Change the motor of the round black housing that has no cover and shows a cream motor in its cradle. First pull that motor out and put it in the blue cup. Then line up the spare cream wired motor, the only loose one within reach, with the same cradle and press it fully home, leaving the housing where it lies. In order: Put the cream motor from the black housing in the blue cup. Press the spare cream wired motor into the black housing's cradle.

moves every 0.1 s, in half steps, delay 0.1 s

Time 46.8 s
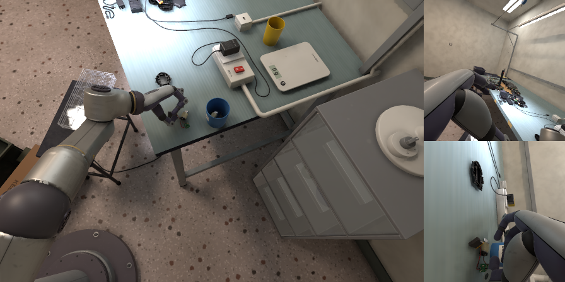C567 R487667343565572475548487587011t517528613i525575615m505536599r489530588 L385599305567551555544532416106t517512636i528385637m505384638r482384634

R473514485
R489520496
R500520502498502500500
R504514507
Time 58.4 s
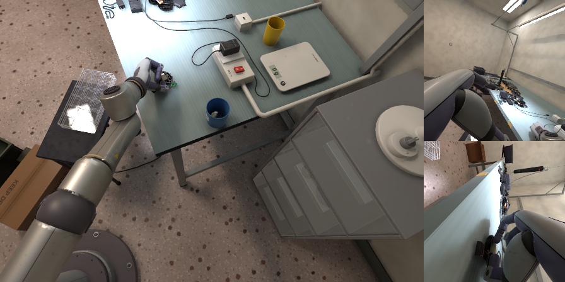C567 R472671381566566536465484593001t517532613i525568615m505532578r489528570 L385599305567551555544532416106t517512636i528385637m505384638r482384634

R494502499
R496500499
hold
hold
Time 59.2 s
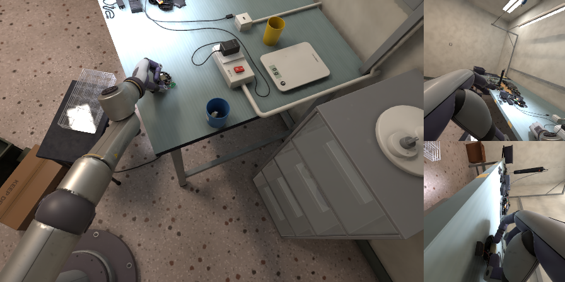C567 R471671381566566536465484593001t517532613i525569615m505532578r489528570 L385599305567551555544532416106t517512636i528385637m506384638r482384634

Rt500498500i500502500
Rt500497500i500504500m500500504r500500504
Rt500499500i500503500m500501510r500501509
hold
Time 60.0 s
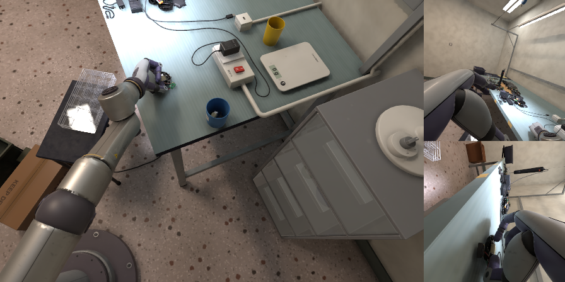C567 R471671381566566536465484593006t517530613i525572614m506534592r489529582 L385599305567551555544532416106t517512636i528385637m505384638r482384634

R500498500r500501505
R500494500m500501503r500501503
R500490500m500501502r500501502
R500488500
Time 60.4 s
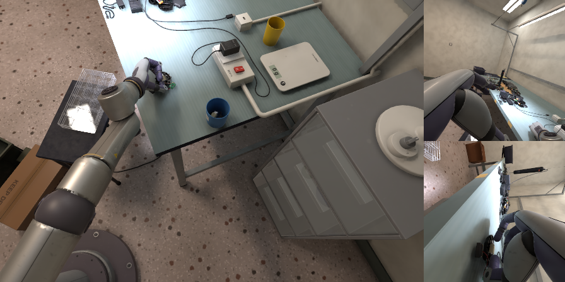C567 R471670381566566536465484593007t517530613i525572614m505536598r489530587 L385599305567551555544532416106t517512636i528385637m505384638r482384634

R502488502
R502490502
hold
hold
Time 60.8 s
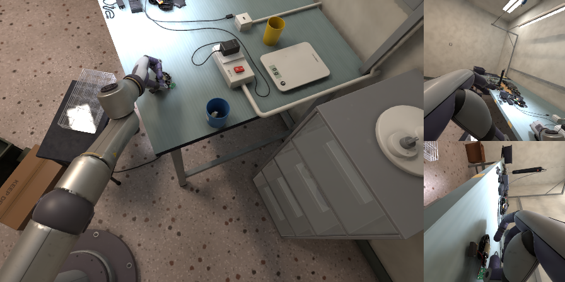C567 R472668381566566536465484593008t517530613i525572614m505537598r489531588 L385599305567551555544532416106t517512636i528385637m505384638r482384634

hold
R502500502502502498500t500505499i499495500
R505500503502504498500
R505500503502506498500i499495500
R503498504501506496500i499495500
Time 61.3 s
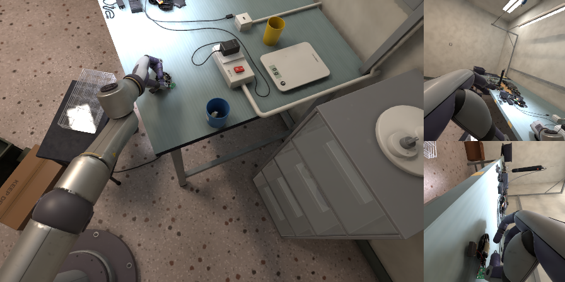C567 R473668382568565535468484593001t517535612i525567614m505537598r489531588 L385599305567551555544532416106t517512636i528385637m506384638r482384634

R503498504499506496500t500501500i499495500
R503502504500506498500t500502500i499495500
Rt500503500i499495500
R502500502502502498500t500504500i499495500
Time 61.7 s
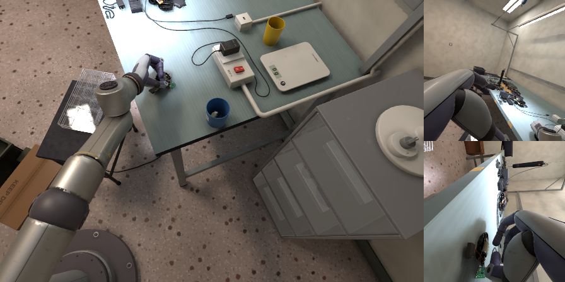C567 R473668382570564532471484594000t517537613i524561614m505537598r489531588 L385599305567551555544532416106t517512636i528385637m506384638r482384634

R500502502t500504500i499495500
R500508500t501504500i500496500
R500508500t501503500
R500510502t500503500
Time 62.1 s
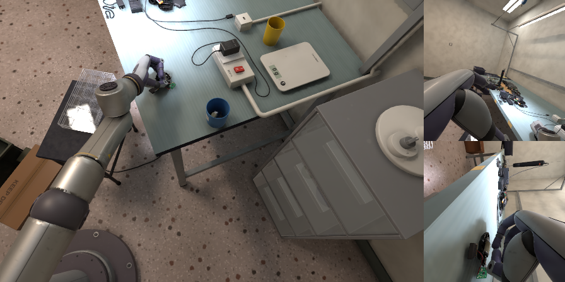C567 R473669382571563532471484595000t517542613i523556614m505537598r489531588 L385599305567551555544532416106t517512636i528385637m506384638r482384634

R500510502t500504500
R500508500
R500510500t500504500
hold
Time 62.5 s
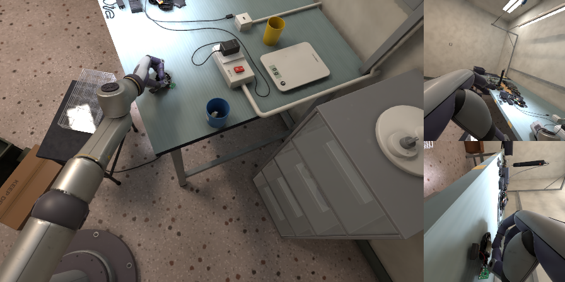C567 R474670383571563532471484594000t517544614i523555614m505537598r489531588 L385599305567551555544532416106t517512636i528385637m505384638r482384634

Rt500500498i500499499m500499498r500499498
Rm500498495r500499495
Rm500498495r500498495
R498508498i500499500m500498495r500499495
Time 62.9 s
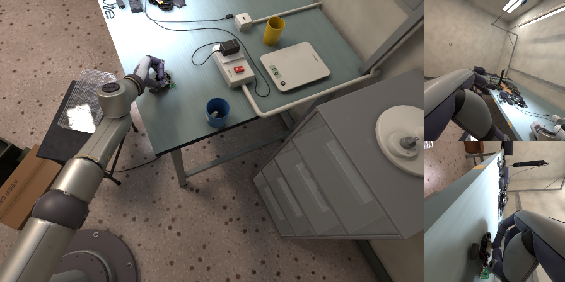C567 R474670383571563532471484594000t517543612i523555613m506535594r489530584 L385599305567551555544532416106t517512636i528385637m505384638r482384634

Rm500498495r500499496
Rm500499496r500500496
Ri500499500
hold
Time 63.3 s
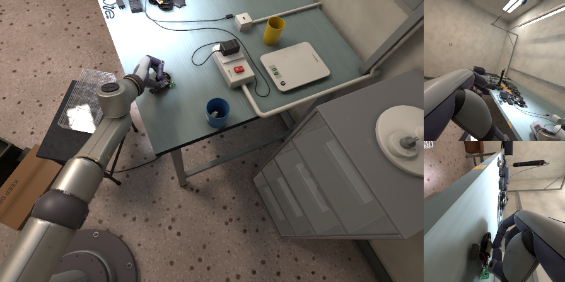C567 R473670383571563532472484594000t517543612i523555613m506533589r489529579 L385599305567551555544532416106t517512636i528385637m506384638r482384634

hold
hold
hold
hold
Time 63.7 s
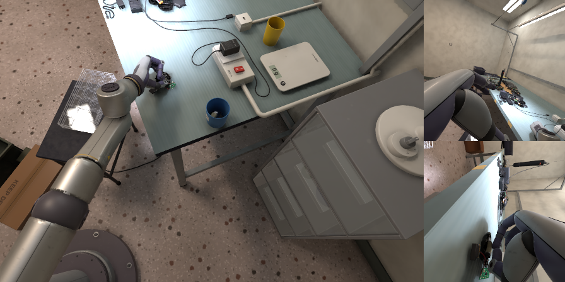C567 R473670383571563532472484594000t517543612i523555613m506533589r489529579 L385599305567551555544532416106t517512636i528385637m505384638r482384634

hold
hold
hold
hold
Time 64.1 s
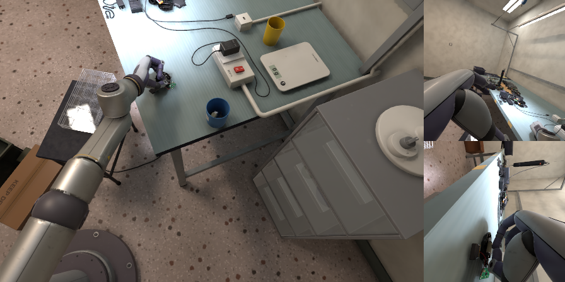C567 R473670383571563532472484594000t517543612i523555613m505533589r489529579 L385599305567551555544532416106t517512636i528385637m506384638r482384634

hold
hold
hold
hold
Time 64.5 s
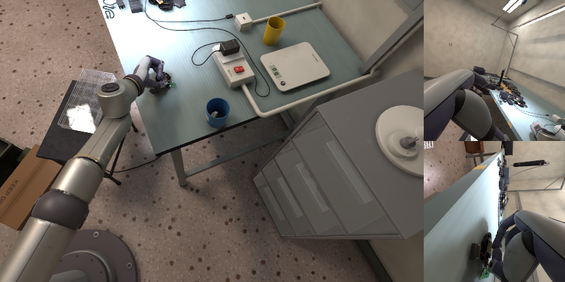C567 R473670383571563532472484594000t517543612i523555613m506533589r489529579 L385599305567551555544532416106t517512636i528385637m506384638r482384634

hold
hold
hold
hold
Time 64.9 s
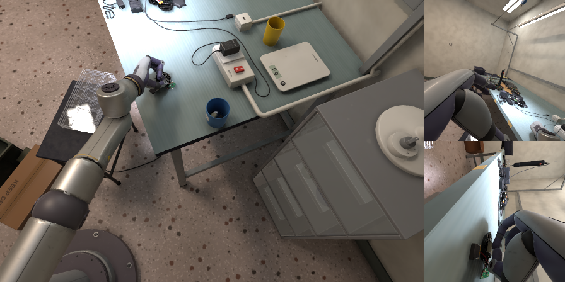C567 R473670383571563532471484594000t517543612i523555613m505533589r489529579 L385599305567551555544532416106t517512636i528385637m505384638r482384634

hold
hold
R500484498t501500502i500501502
R500462492t501492509i501511510m500501504r500500504
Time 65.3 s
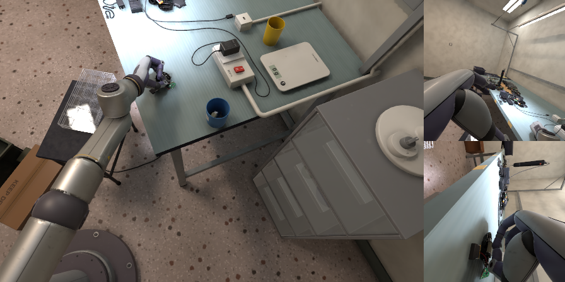C567 R473669382571563532471484595000t517543613i523555614m506533589r489529579 L385599305567551555544532416106t517512636i528385637m505384638r482384634

R501448473500506500500t499475519i502525517m500502508r500501508
R501452453498510500500t499472517i502531516m500503509r500502509
R500448439500512500500t499479510i502526511
R503446424500516502500t499488503r500501502
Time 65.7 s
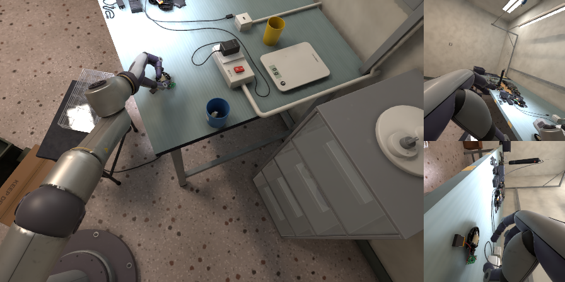C567 R474658373573562528477484596030t516515632i526587633m505536598r489531588 L385599305567551555544532416106t517512636i528385637m505384638r482384634

R503444412498520502500t500494501
R504446407498522500500i500502500
R504446409498522500500
R505448413498520500500
